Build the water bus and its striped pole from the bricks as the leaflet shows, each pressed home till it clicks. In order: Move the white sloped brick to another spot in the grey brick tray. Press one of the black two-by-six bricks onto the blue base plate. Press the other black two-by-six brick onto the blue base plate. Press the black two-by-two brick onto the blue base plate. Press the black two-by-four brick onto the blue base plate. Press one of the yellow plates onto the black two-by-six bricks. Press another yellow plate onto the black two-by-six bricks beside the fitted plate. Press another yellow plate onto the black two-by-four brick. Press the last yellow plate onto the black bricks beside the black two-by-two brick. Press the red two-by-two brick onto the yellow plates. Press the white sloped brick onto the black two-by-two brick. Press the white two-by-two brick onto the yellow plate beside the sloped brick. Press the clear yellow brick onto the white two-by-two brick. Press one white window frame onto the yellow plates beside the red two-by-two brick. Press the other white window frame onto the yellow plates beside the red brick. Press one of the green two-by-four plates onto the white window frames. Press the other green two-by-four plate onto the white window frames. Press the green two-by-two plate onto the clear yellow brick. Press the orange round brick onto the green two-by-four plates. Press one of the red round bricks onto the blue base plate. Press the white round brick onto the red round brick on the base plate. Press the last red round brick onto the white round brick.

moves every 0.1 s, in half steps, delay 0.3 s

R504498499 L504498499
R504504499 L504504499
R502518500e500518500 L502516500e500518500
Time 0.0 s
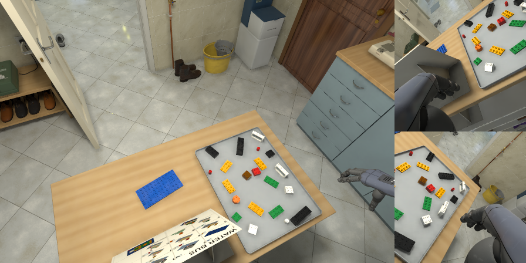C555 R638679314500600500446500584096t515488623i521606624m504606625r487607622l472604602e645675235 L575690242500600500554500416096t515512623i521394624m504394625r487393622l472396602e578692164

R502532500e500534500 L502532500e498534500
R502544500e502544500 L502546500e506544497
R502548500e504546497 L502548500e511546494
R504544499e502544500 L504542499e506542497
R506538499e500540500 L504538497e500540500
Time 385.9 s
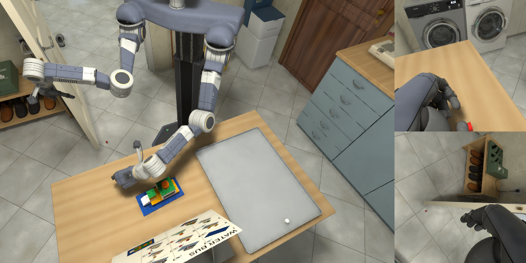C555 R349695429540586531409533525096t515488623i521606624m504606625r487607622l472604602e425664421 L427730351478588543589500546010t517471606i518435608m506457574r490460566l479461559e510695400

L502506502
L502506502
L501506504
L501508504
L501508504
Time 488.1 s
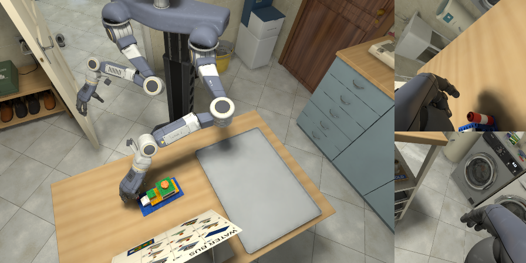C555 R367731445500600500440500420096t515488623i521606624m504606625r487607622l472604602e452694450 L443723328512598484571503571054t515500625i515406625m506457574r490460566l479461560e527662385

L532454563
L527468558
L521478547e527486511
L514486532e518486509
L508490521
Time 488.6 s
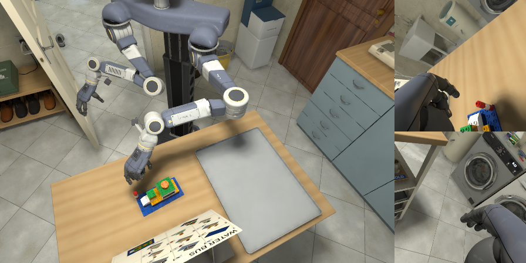C555 R367731445500600500440500420096t515488623i521606624m504606625r487607622l472604602e452694450 L450706341512598484571503571054t515500625i515406625m506457574r490460566l479461560e537652387

L505496513
L501496506
L498498502
hold
hold
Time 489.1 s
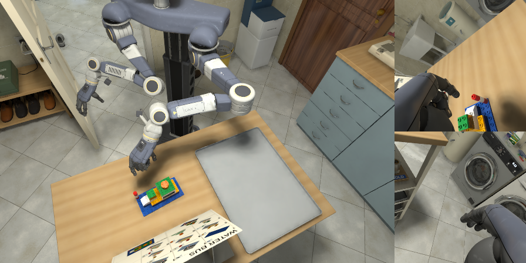C555 R367731445500600500440500420096t515488623i521606624m504606625r487607622l472604602e452694450 L453704347512598484571503571054t515500625i515406625m506457574r490460566l479461560e543649390

hold
hold
hold
hold
hold
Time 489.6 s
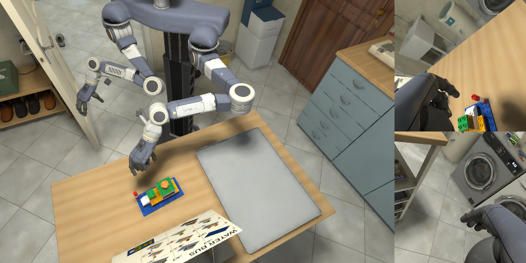C555 R367731445500600500440500420096t515488623i521606624m504606625r487607622l472604602e452694450 L453704347512598484571503571054t515500625i515406625m506457574r490460566l479461560e543649389

hold
hold
hold
hold
hold
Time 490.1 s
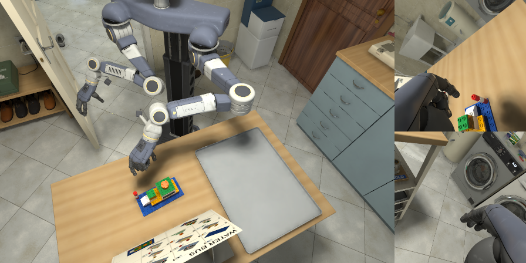C555 R367731445500600500440500420096t515488623i521606624m504606625r487607622l472604602e452694450 L453704347512598484571503571054t515500625i515406625m506457574r490460566l479461560e543649389

done
